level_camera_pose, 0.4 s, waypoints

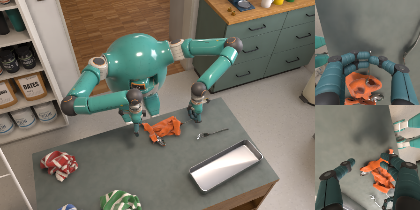R -107 1131 831, 0 100 1, 2 -1 100, 59, tips 0 -38 146, 12 38 146, -12 38 146. L 191 1207 946, 0 100 1, 39 1 -92, 0, tips 0 10 131, 12 -3 129, -12 -3 129. Base. Camera 2101, -1 76 66, 100 1 0
R473783458500600501502499600059t500500500i500500500m500500500 L548802486500600501539501408000t500500500i500500500m500500500 B500500500

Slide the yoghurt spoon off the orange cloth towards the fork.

R473783458500600501502499600060i500501500 L550801487499600501539501408000t500490494i500508495m500507496
